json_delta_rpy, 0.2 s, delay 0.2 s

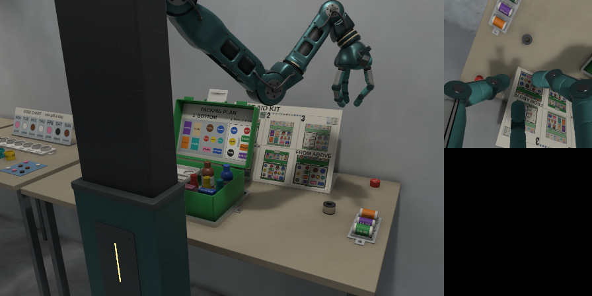R 428 -346 1155, 0 0 -100, 0 100 0, 33, tips 0 -20 153, 24 14 152, -24 14 153. Base. Camera -669 -561 1391, 82 47 -33, 49 -87 -3

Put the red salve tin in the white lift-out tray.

{"base": {"forward": 7.7, "left": 0.0, "turn_left": 0.0}}
